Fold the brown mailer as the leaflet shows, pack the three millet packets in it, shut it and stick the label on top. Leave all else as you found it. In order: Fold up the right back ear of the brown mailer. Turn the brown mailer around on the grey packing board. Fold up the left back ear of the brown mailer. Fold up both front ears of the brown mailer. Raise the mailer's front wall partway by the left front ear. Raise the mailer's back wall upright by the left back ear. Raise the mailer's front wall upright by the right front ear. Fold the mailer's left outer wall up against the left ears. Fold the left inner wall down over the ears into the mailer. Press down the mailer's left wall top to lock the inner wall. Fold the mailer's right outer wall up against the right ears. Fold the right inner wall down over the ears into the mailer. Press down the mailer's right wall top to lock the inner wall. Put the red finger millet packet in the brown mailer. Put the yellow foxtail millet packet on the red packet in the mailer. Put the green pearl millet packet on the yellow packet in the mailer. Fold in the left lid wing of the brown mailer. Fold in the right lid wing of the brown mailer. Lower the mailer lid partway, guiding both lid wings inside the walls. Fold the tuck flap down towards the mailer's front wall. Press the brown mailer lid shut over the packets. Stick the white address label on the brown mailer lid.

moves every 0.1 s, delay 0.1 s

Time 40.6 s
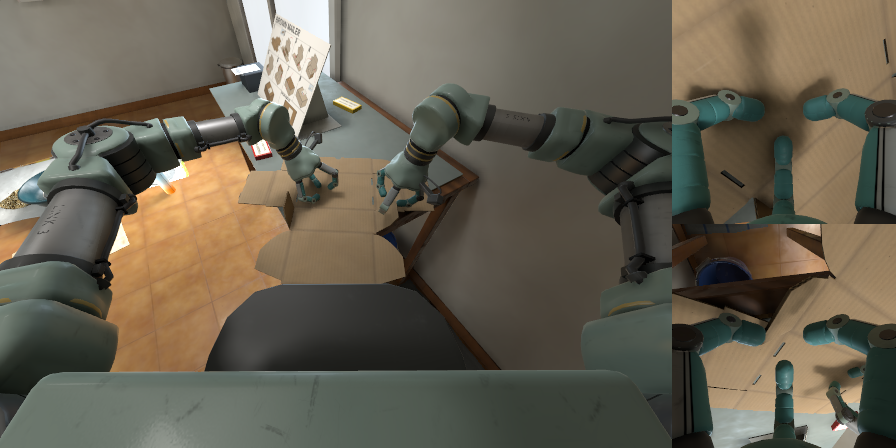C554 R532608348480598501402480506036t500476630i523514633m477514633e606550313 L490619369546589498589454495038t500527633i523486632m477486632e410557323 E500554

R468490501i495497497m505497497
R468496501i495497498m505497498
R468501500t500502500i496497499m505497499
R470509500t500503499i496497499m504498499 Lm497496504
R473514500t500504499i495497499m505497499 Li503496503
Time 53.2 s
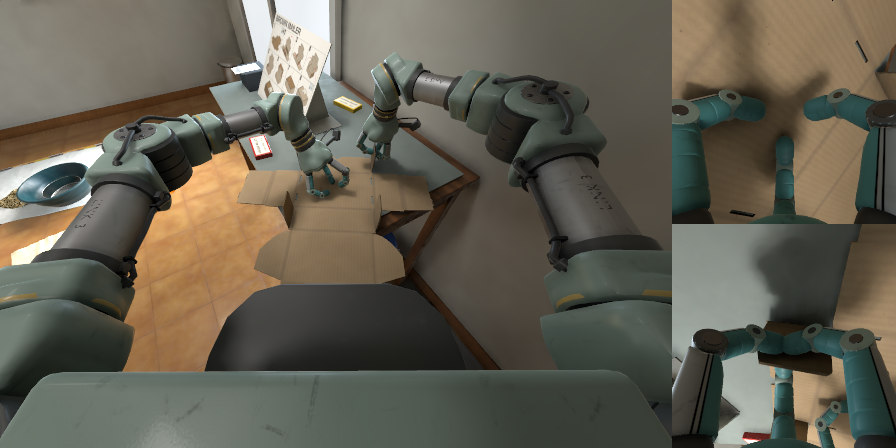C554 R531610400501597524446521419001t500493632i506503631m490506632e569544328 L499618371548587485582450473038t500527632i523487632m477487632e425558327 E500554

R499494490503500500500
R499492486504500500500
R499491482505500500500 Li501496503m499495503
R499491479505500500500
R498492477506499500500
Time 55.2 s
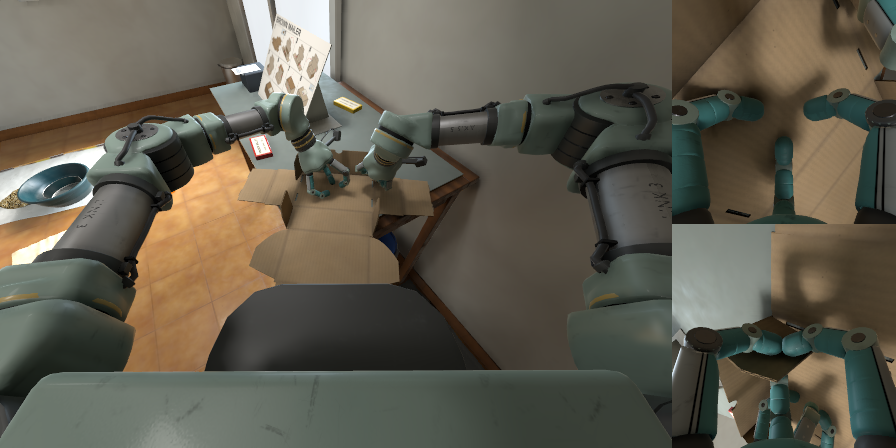C554 R529612377502586550446543428007t500488631i509504629m487503630e590543322 L499618371548587484582450473039t500527632i523486632m476486633e425558328 E500554

Rt500497500m497504501
hold
hold
Rt500501500
Lm502495502
hold
hold
Li504496503
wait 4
R499500501 Li504497503
hold
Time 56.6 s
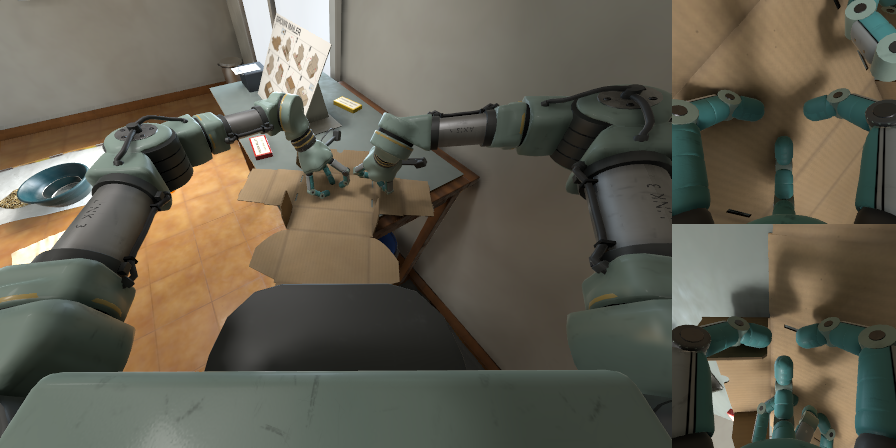C554 R529613377502587550446543428025t500479633i518510632m482510632e590543322 L499618371547587484582450473039t500527632i523486632m476486633e425558327 E500554

hold
R500500500
hold
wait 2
Li505496503
Le505493502
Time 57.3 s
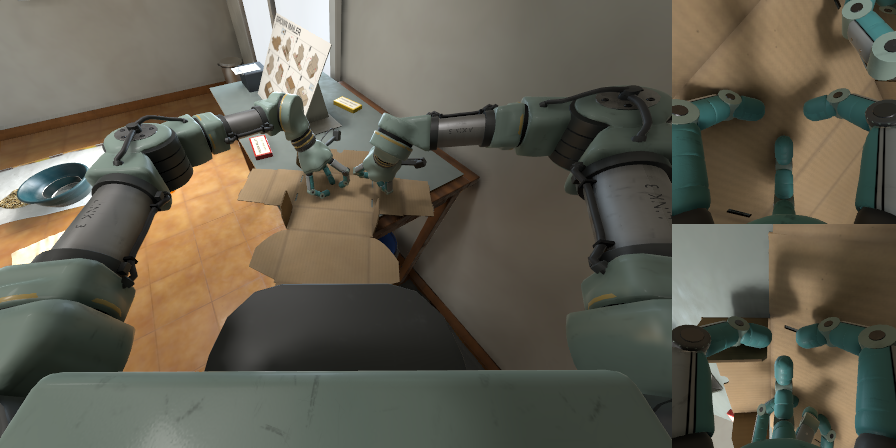C554 R529613377502587550446543428025t500479633i518510632m482510632e590543322 L499618371547587485582450473038t500527632i523487632m477487633e425558327 E500554

Lm501494501e505485502
Re497497501 Le508478503
Re497498501 Le509479502
Re498497501 Lm501494502e512479502
Le514480503
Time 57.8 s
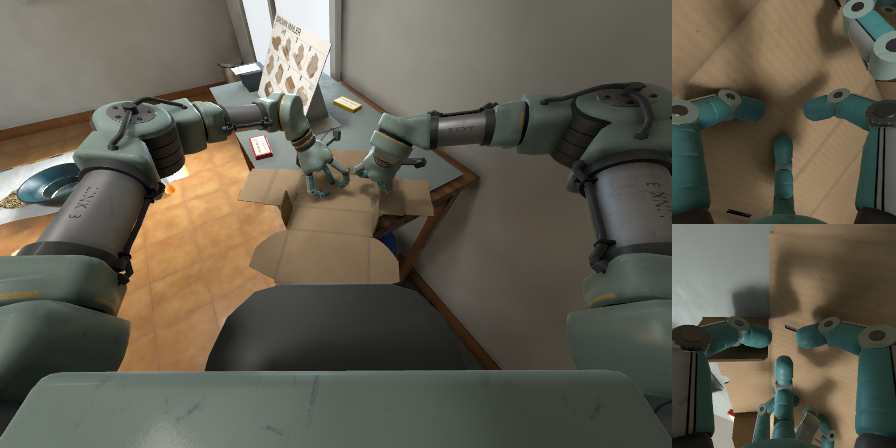C554 R529613377502586550446543428025t500479633i518510632m482510632e590542322 L499618371548587485582450473038t500527632i523487632m477486632e426551328 E500554

Lm500494502e514482502
Li505496504e515482501
Le517483501
Le519485502
Le520486501
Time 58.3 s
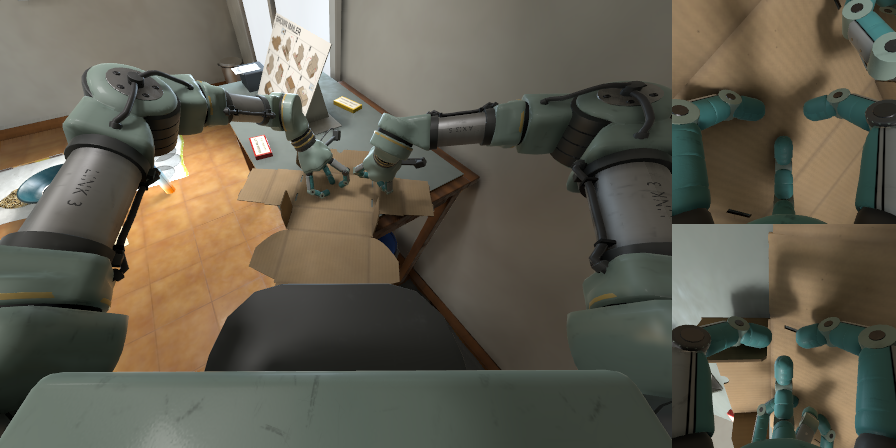C554 R529613377502587550446543428025t500479633i518510632m482510632e590542322 L499618371548587485582450474038t500527632i523487632m477486632e431540328 E500554

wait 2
Lm500494502
hold
Li506495503
Lm499494502
hold
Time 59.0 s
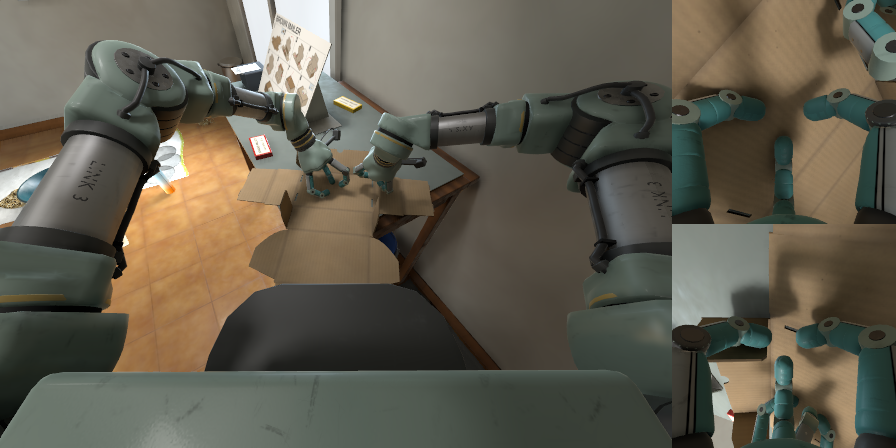C554 R529613377502587550446543428025t500479633i518510632m482510632e590542322 L499618371548587485583450474038t500527632i523487633m477486632e435535328 E500554

R499492495t500497500i503502500m498501500
R499479486
R497469469498501500500 Lm499494503
R496466450495502500500
R495473434491503500500 Li507495504
R494481425489503501500
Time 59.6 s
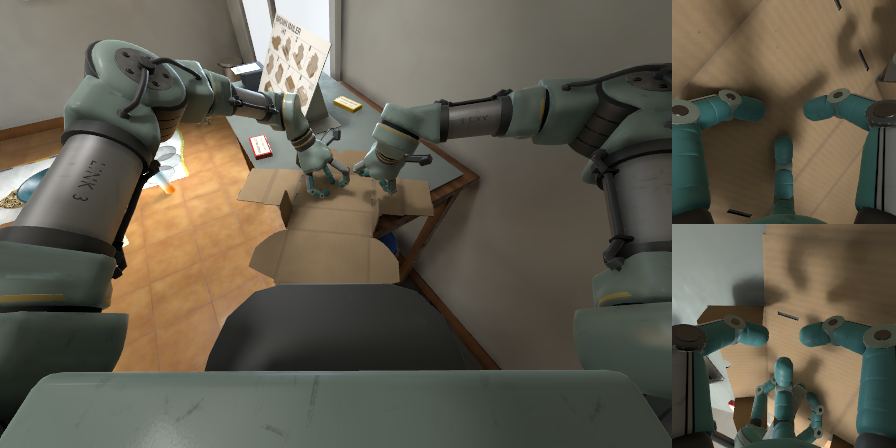C554 R528605368503588548445542427031t500476633i520512632m480511632e592536320 L499618371547587485583450474038t500527632i523487633m477486632e435534328 E500554

R495489429489504501500
R496494441490503500500e498490499
R497503460493502500500t500502499i499499499m501499499
R497514479t500505498i495497498m505497498
R498523492t500506500i496498500m504498500 Li506495503
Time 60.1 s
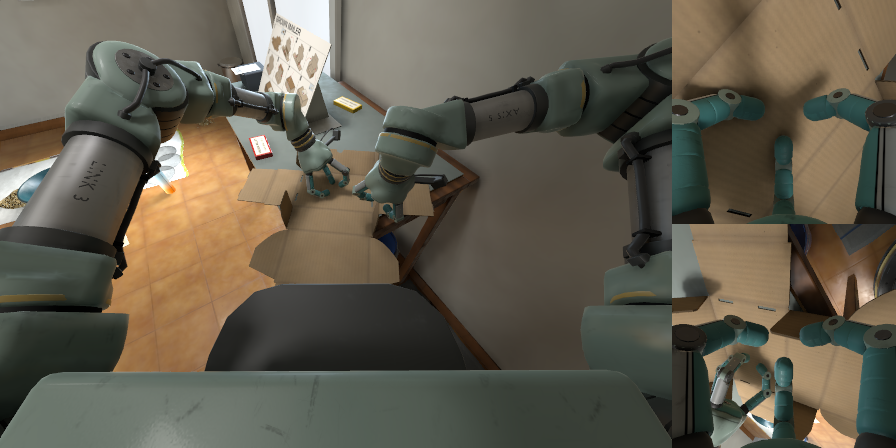C554 R526600341504593536442531425030t500477633i520512632m480511632e592530319 L499618371547587485583450473038t500527632i524487633m477486633e435535328 E500554

R498525498i497498501 Lm498494502
R498521500499500500500t500503501i497498501m503499501
R498514500t500503501i496498501m503498501
R498508500t500501498i496498498m503498498
Rt500502500i498499500m502499500 Li506494503
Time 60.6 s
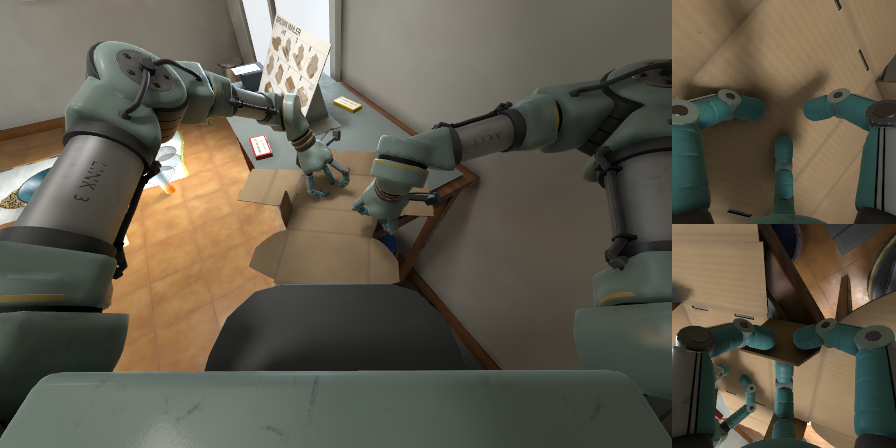C554 R526609339504594534441530425018t500484633i515509633m485509632e591536321 L499618371547587485583450473039t500527632i524487633m477486633e435535328 E500554

Rt500504500i496497500m504498500
Ri497498501
Rt500504500i496498500m504498500
Rt500505500i496498500m504498500 Li505495503
Ri496498500m504498500
